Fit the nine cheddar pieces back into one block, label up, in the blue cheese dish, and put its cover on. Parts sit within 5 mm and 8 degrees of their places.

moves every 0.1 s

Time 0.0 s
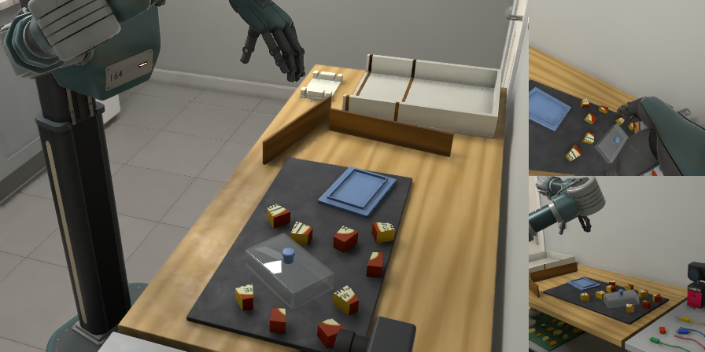C532 R504607515500600500581500442096t515488623i521606624m504606625r487607622l472604602e436569463

R500500502
B501503505
B502512519
B503524538
B504535554
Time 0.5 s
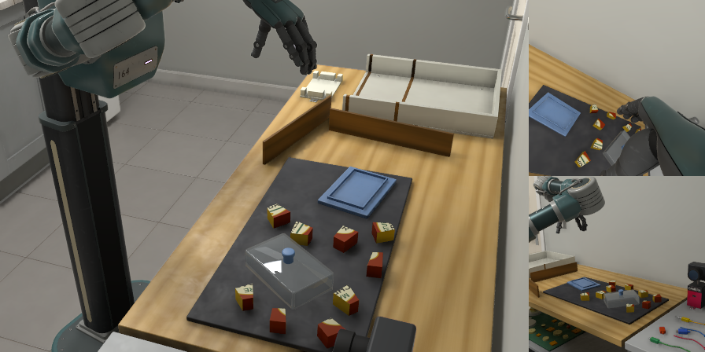C532 R512607527500600500585500448096t515488623i521606624m504606625r487607622l472604602e445569468

R502500505 B505541563
B506542564
B505537558
B504529545
B502517528
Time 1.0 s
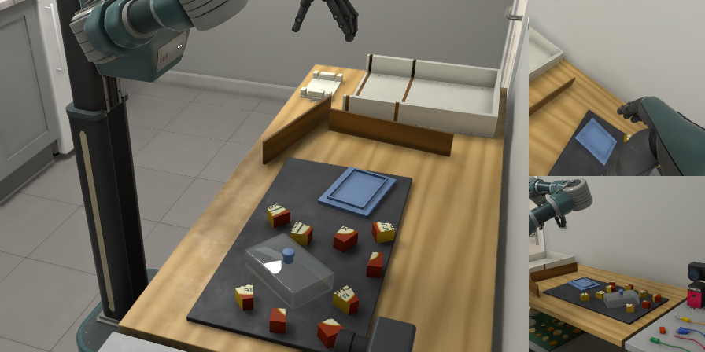C532 R532608566500600500594500466096t515488623i521606624m504606625r487607622l472604602e478569494

hold
hold
hold
hold
hold
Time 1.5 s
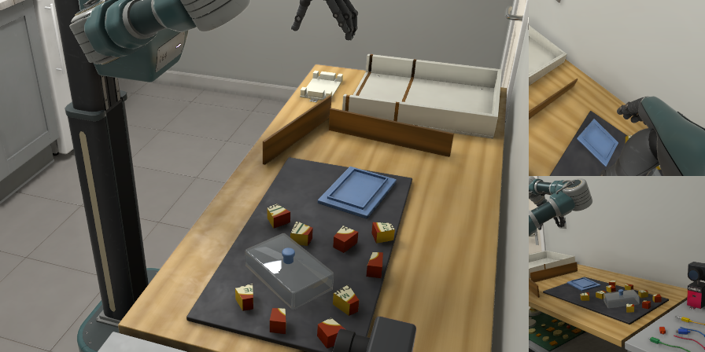C532 R532607565500600500594500467096t515488623i521606624m504606625r487607622l472604602e480569496

hold
hold
hold
hold
Rm500497500
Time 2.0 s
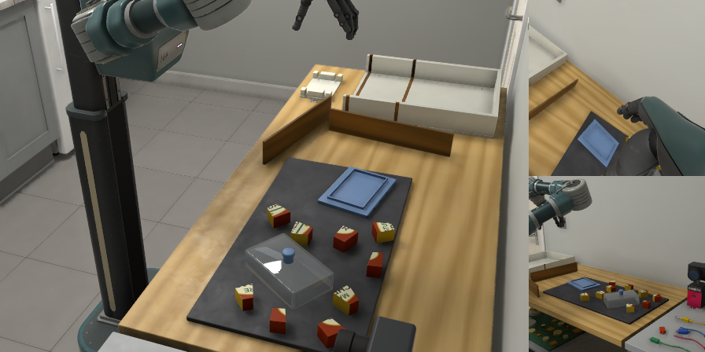C532 R532607566500600500594500467096t515488623i521606624m504606625r487607622l472604602e481569496

Ri498500500m500480498r500487501l500497502
Ri496500500m500453483r500460494l502476507
Ri495500500m502444459r502439468l506444494
Rm502460454r503449451l507439465
Ri498500500m502484467r502475452l504461454
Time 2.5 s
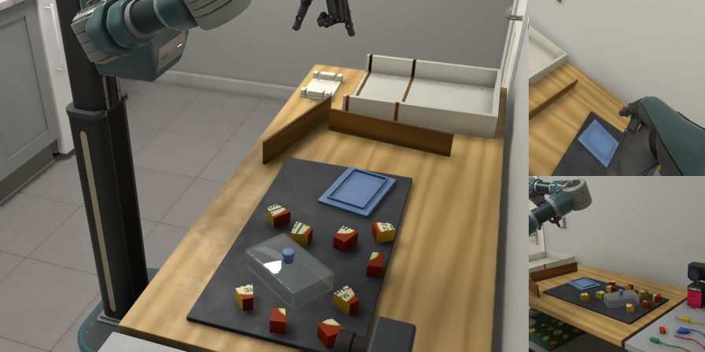C532 R532607566500600500594500467072t515488623i516604624m506545583r490541583l478541585e481569496

Rr501495473l502490464
Rm500499495l500500488
Rt500501500i500499500l501501494
R501500498500502500500t500506501i500493501m500500499
R502500493500504500500t500512501i500489501
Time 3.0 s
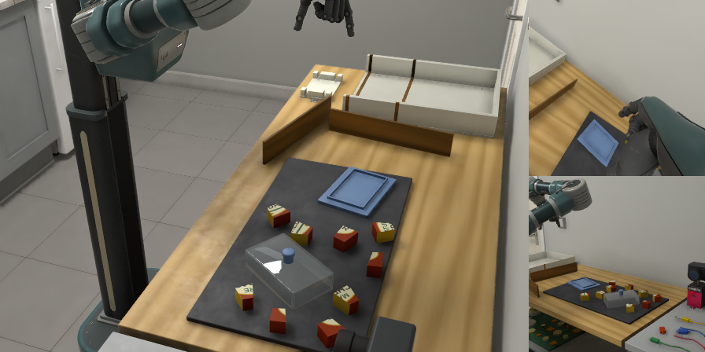C532 R532608565500600500594500465065t515491624i516600625m506543574r490540566l479539560e481569496

R505501485500507500500t500515501i500486501
R507501478500510500500t500513500i500486500
R510503469500514500500t499512500i499487500
R512505462499518500500t499513500i499488500
R515509455499521500500t500510500i500493500r500500499e489501489
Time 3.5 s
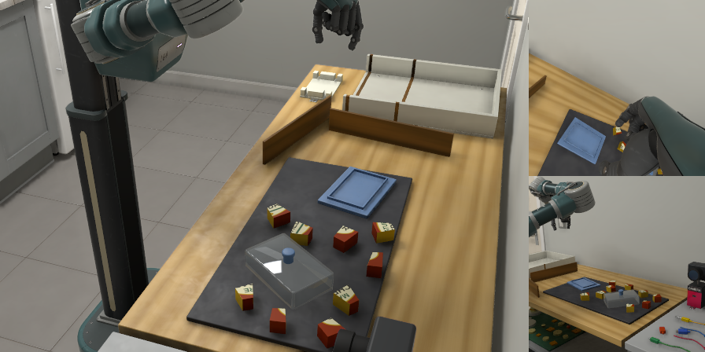C532 R538609549500600500582500443034t514512624i515580625m506544574r490540566l479539559e477571491

R516514451500523500500t501500500i500499500r500500499e487497490
R517518449500524500500t500502500i500499500r500500501
R516522449499524500500t501508499i501489499m500500499r500500499
R516527452499523500500t500499500i500499500m501500500r500500501
R515530454499522499500t500501500i500501500m500500501
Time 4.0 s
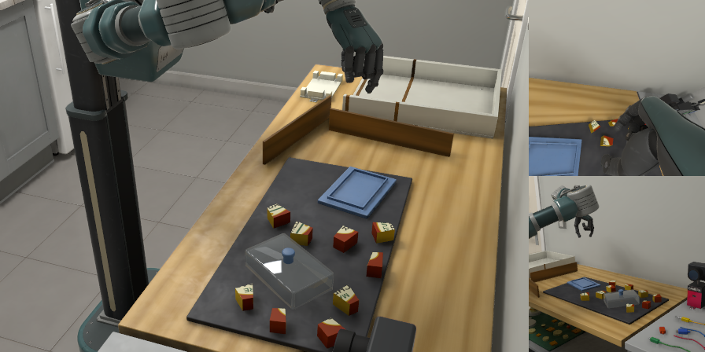C532 R547621522499600501551501414027t515517624i515574625m506543574r490540566l479539559e474575486

R514535457499520499500m500500501
R512539460499519500500
R511543463500517500500
R511545467500515500500
R509549472499513500500
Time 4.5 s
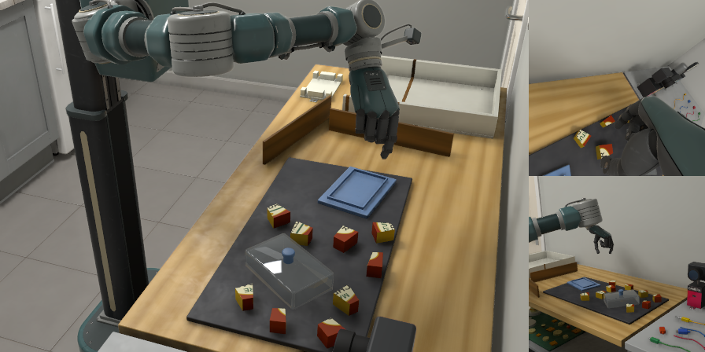C532 R554644501499600501521501402029t515516624i515577625m506543575r490540566l479539559e476586484

R507552477499511499500
R505550483499509499500
R503545489499506500500
R501537495500503500500
R500530498
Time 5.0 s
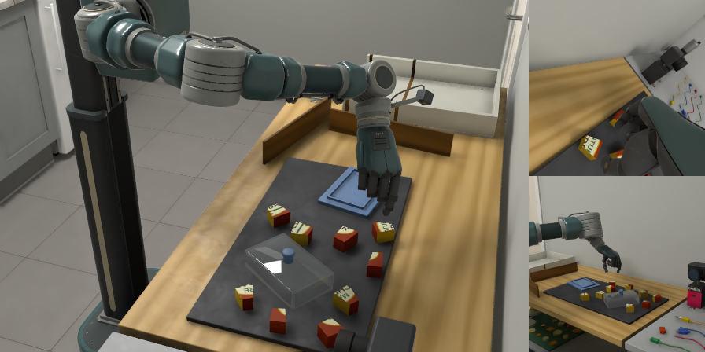C532 R556668493499600500509501400029t515517624i515577625m506543575r490540566l479539559e480599485

R500520499500501499500
R500513500
R499506501
R499502502
hold
hold
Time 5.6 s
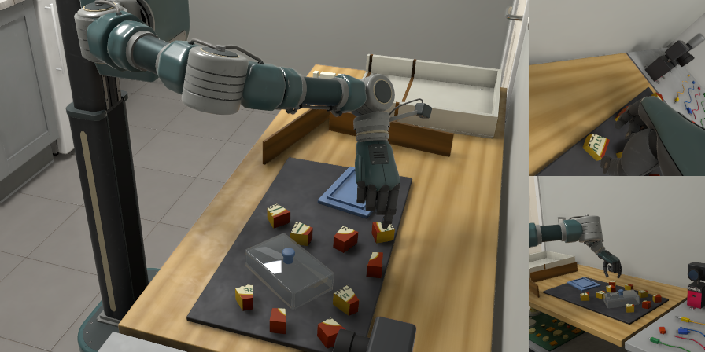C532 R557673493500600500509500400029t515517624i515577625m506543575r490540566l479539559e480602485

hold
hold
hold
R499498502
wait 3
R501504502
R502509503
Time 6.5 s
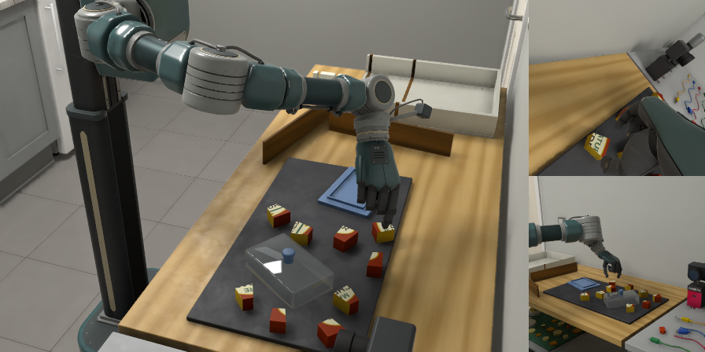C532 R557674493500600500509500400029t515517624i515577625m506543575r490540566l479539559e481603486

R503511504500499500500
R503509504
R502505502
hold
R499499501
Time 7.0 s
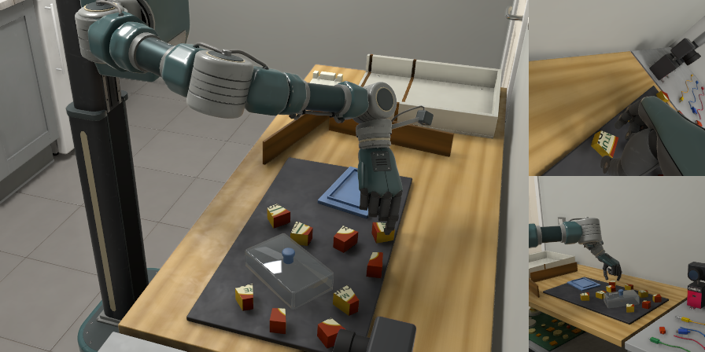C532 R558677494500600501510501400029t515517624i515577625m506543575r490540566l479539559e482605487

hold
R499500501t500503500i500498500
R499506501t500506500i500496500
R499511501i500496500
R500512502t500504500i500496500
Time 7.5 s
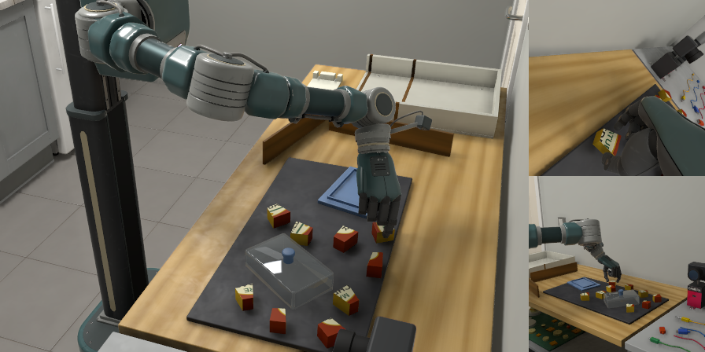C532 R558681494500600501510501400022t515522624i515574625m506543575r490540566l479539559e482606487

R500510501t500504500i500496500
Ri500496500
Rt500504500i500496500
R499499502t500504500i500496500
Rt500504500i500496500
Rt500504500i500498500
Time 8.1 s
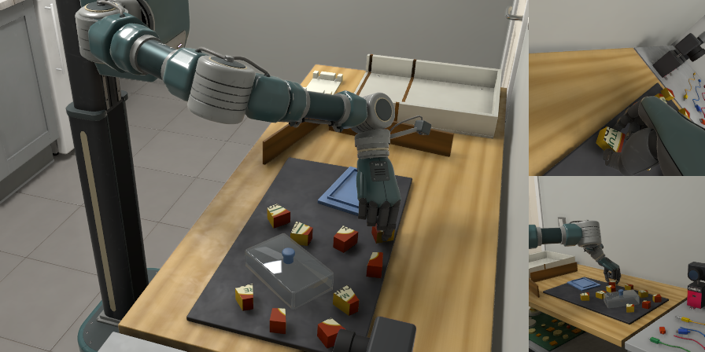C532 R558683494500600500509500400014t515527625i515568626m506543574r490540566l479539559e483607488

Rt500503499i500497499m500500499r500500499
R499494501t500507498i501492498m500500497r500500497l500501498
R499488503t500509497i501490497l501500497
R498481509500503500500m500500497r500500497l501500497
R496477518499508500500t501510498i501490498m500500497r500500497l501500498
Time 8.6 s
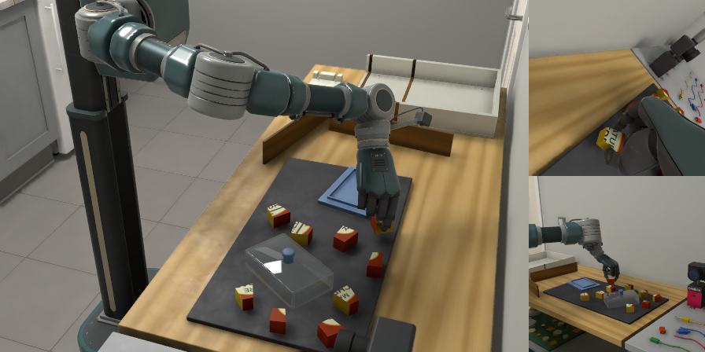C532 R557677496500600501506501400013t515528624i515567625m506544571r490540563l479539556e483605488

R494479532499513500500m500500497r500500497l500500498
R491484545500518500500t501511498i501490498m500500497r500500497l500500498
R488489555500522500500m500500497r500500497l500500498
R487494560500524500500m500500497l500501498
R487498557500523501500m500500497r500501497l500501498
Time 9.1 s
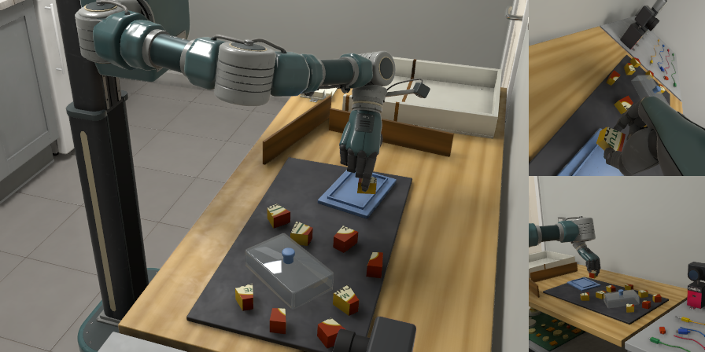C532 R552671522501600500471500404012t515528624i515567625m506544566r490540559l479540553e492605499

R489500550500521501500
R491500539500517500500m500501497l500501498
R492501531500513500500
R494501522501509500500r499501499l500501499
R497502514501505500500
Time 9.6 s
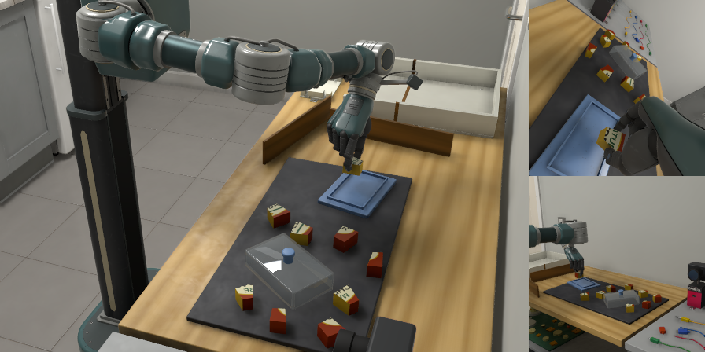C532 R548671539500600500448501415013t515528624i515567625m506545563r490541557l478541551e499610510

R499501506500502500500
R499500502r500502499
hold
Re506458512
Re506455512
